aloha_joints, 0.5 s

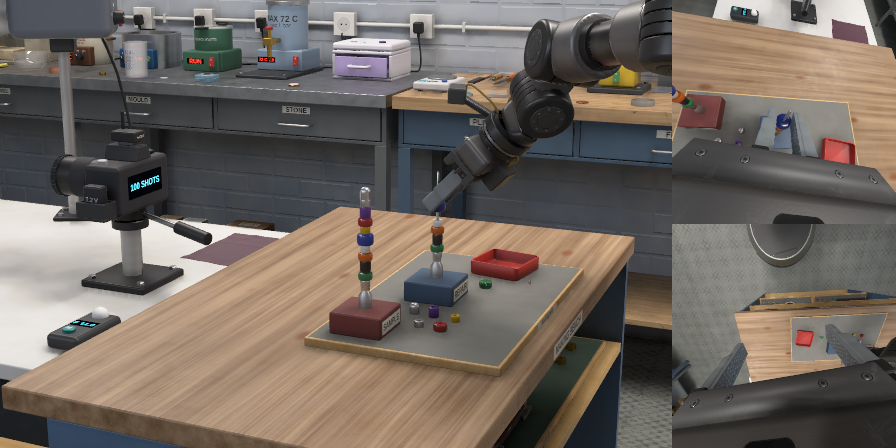R joints 161 1 -141 102 -26 60 -166, 450 -81 386, 0 0 -100, 0 100 0, 110. L joints 101 23 -109 86 -43 -21 -48, 733 116 155, 67 -23 -71, -32 -95 0, 20. Torso joints 754. Camera 486 1609 517, 25 -94 -25, -97 -25 -1
[1.759, 0.393, -1.904, 1.509, -0.754, -0.364, -0.845, 0.18, 2.805, 0.012, -2.463, 1.783, -0.454, 1.054, -2.895, 1.00, 0.754]

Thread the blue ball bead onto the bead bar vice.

[1.736, 0.397, -1.911, 1.505, -0.727, -0.372, -0.868, 0.33, 2.805, 0.012, -2.463, 1.783, -0.454, 1.054, -2.895, 1.00, 0.754]
